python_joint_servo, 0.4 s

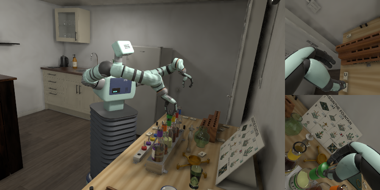R joints 115 30 -100 73 -99 52 -152, 587 56 1085, 1 1 -100, 86 50 1, 12, tips 12 26 104, 18 52 105, 4 48 102. L joints -31 100 61 124 131 -142 149, 324 479 1162, 0 0 -100, -37 -93 0, 44, tips 13 -11 105, 18 -68 105, 3 -68 106. Torso joints 267. Base. Camera 1314 -672 1448, -78 57 -25, 57 82 6
right.servo_j([2.014, 0.532, -1.737, 1.272, -1.735, 0.915, -2.660])
right.gripper.move(0.012)
right.move_thumb(0.012, 0.026, 0.104)
right.move_index(0.018, 0.052, 0.105)
right.move_middle(0.004, 0.048, 0.102)
left.servo_j([-0.534, 1.748, 1.058, 2.157, 2.291, -2.484, 2.601])
left.gripper.move(0.044)
left.move_thumb(0.013, -0.011, 0.105)
left.move_index(0.018, -0.068, 0.105)
left.move_middle(0.003, -0.068, 0.106)
torso.move(0.267)
base.move(0.000, 0.000, 0.000)

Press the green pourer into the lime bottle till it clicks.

right.servo_j([2.010, 0.533, -1.740, 1.278, -1.734, 0.917, -2.660])
right.gripper.move(0.000)
right.move_thumb(0.013, 0.034, 0.102)
right.move_index(0.018, 0.047, 0.104)
right.move_middle(0.004, 0.051, 0.105)
left.servo_j([-0.533, 1.753, 1.059, 2.152, 2.293, -2.483, 2.600])
left.gripper.move(0.045)
torso.move(0.266)
